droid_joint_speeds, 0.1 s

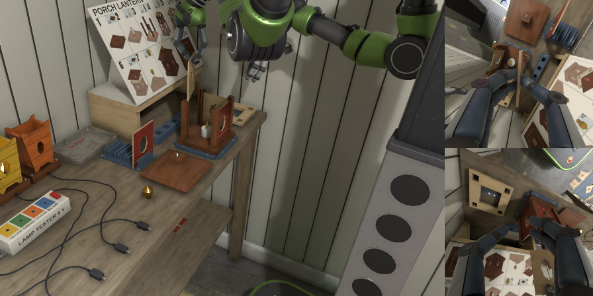R joints 7 -21 122 -18 -60 -125, 426 -262 216, 27 21 -94, -62 79 0, 33, tips 0 -25 145, 12 25 147, -12 24 146. L joints -41 28 79 -35 -96 -124, 530 -90 287, -13 9 -99, 90 42 -8, 0, tips 0 8 145, 12 -8 146, -12 -7 146. Torso joints 843. Base. Camera -115 742 668, 44 -71 -55, -83 -56 6

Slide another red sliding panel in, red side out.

[0.00, 0.00, 0.00, 0.00, 0.00, 0.00, 0.74, 0.000, 0.000, 0.000, 0.000, 0.000, 0.000, 0.000, 0.000, 0.000, -0.04, 0.02, -0.03, 0.13, 0.26, -0.35, 1.00, 0.000, 0.000, 0.000, 0.000, 0.000, 0.000, 0.000, 0.000, 0.000, 0.000, 0.000, 0.000, 0.00]
